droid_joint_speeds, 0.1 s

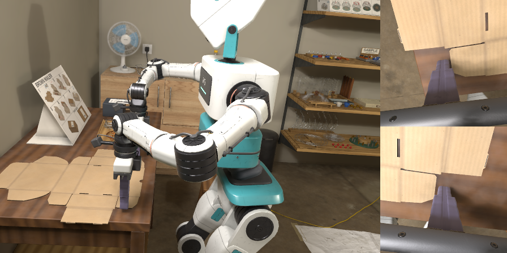R joints 82 43 -95 121 80 -84 84, 365 -153 25, -1 0 -100, -9 -100 1, 0. L joints 75 53 -86 116 -101 87 -123, 399 222 25, 0 0 -100, -10 -100 0, 0. Torso joints 330. Base. Camera 371 1118 604, -16 -93 -33, -99 14 9

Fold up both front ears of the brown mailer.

[-0.09, -0.02, -0.05, -0.02, -0.12, 0.07, 0.02, 1.00, -0.08, 0.00, -0.05, 0.01, -0.10, -0.08, 0.02, 1.00, 0.000, 0.000, 0.000, 0.00]
